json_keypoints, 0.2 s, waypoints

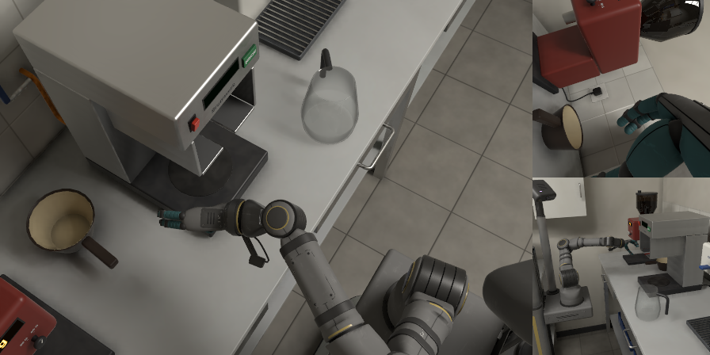R 518 163 219, 65 -4 -76, 63 59 51, 62, tips 13 2 104, 18 76 105, 3 76 105. Camera 125 445 1238, 27 -38 -88, -84 -54 -2
{"arm": {"points": [439.9, 168.0, 309.9, 492.5, 139.3, 198.2, 543.6, 187.5, 239.6], "thumb": [12.8, 2.2, 104.5], "index": [17.8, 76.2, 105.1], "middle": [3.4, 76.5, 105.3]}}

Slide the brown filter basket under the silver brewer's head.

{"arm": {"points": [482.3, 212.0, 269.4, 543.6, 172.5, 165.8, 586.5, 232.8, 200.3], "thumb": [12.9, 2.3, 104.0], "index": [17.7, 76.6, 105.5], "middle": [3.5, 76.0, 105.3]}}
